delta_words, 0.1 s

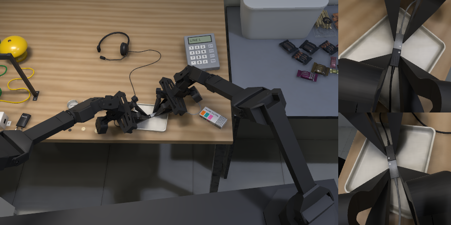R -98 1006 651, -62 74 -25, -36 1 93, 11. L -142 1004 634, 60 77 23, 35 1 -94, 11. Camera 1021, -5 84 54, 100 5 0

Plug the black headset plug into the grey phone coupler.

R near 1 tipaway 0 close 10 L near 1 tipaway 0 close 10
